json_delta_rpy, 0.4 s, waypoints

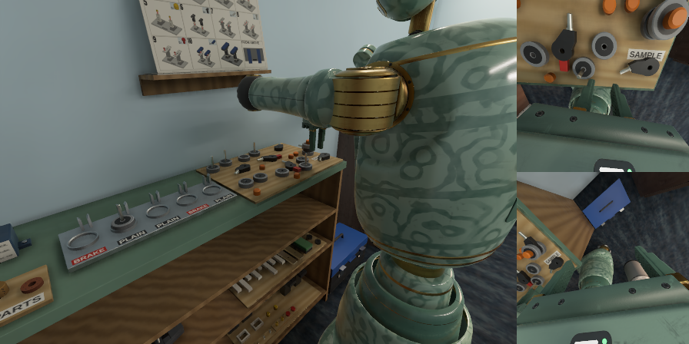R 409 -377 177, 0 0 -100, -38 -93 0, 110. L 403 -77 88, 0 0 -100, -16 -99 0, 30. Base. Camera -105 662 371, 69 -61 -40, -67 -74 -2

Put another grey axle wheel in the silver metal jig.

{"right": {"position": {"x": 0.1, "y": 0.1, "z": -0.1}}, "left": {"position": {"x": 9.5, "y": 32.6, "z": 3.3}}, "base": {"forward": 0.1, "left": 0.0, "turn_left": 0.0}}
